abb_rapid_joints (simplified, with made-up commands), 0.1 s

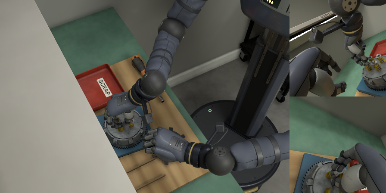R joints 29 12 -26 89 -12 -98 69, 591 -228 114, 0 0 -100, 63 -77 0, 12, tips 14 34 124, 24 59 124, 6 62 125, -10 41 59, -22 41 54. L joints 50 14 -58 62 117 -39 -75, 612 -90 181, 15 -60 -79, -19 76 -62, 13, tips 15 -27 124, 15 -66 125, 7 -43 74, -10 -40 66, -21 -39 60. Torso joints 857. Base. Camera 999 203 1117, -44 -36 -82, -63 78 0
T_ROB_R: MoveAbsJ [29.2,12.3,-26.4,88.7,-12.4,-98.5,68.6], v10, fine, tool0;
T_ROB_R: g_MoveTo 12.2;
T_ROB_R: Set_thumb [13.9,33.5,123.7];
T_ROB_R: Set_index [23.5,59.2,124.3];
T_ROB_R: Set_middle [5.9,62.2,125.4];
T_ROB_R: Set_ring [-10.0,41.4,59.3];
T_ROB_R: Set_little [-21.9,40.6,53.7];
T_ROB_L: MoveAbsJ [50.3,14.1,-58.3,62.4,116.9,-39.4,-75.4], v10, fine, tool0;
T_ROB_L: g_MoveTo 12.6;
T_ROB_L: Set_thumb [14.7,-27.2,124.0];
T_ROB_L: Set_index [15.2,-66.2,125.0];
T_ROB_L: Set_middle [6.6,-43.4,74.0];
T_ROB_L: Set_ring [-9.6,-40.5,66.1];
T_ROB_L: Set_little [-21.4,-38.9,59.7];
Set_torso [857.1];
Set_base [0.0,0.0,0.0];

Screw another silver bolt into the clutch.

T_ROB_R: MoveAbsJ [26.1,22.4,-27.7,95.7,4.3,-83.7,47.7], v500, fine, tool0;
T_ROB_R: g_MoveTo 15.0;
T_ROB_R: Set_thumb [14.3,31.5,124.2];
T_ROB_R: Set_index [23.4,60.5,124.4];
T_ROB_R: Set_middle [6.0,62.5,125.4];
T_ROB_R: Set_ring [-10.0,40.4,61.3];
T_ROB_R: Set_little [-21.4,40.6,55.2];
T_ROB_L: MoveAbsJ [50.3,14.0,-58.2,62.3,116.9,-39.4,-75.5], v10, fine, tool0;
T_ROB_L: Set_thumb [14.9,-27.2,124.0];
T_ROB_L: Set_index [15.1,-66.4,125.0];
T_ROB_L: Set_middle [6.5,-43.3,73.6];
T_ROB_L: Set_ring [-9.6,-40.3,65.8];
T_ROB_L: Set_little [-21.2,-39.0,59.8];
Set_base [0.1,0.0,0.0];
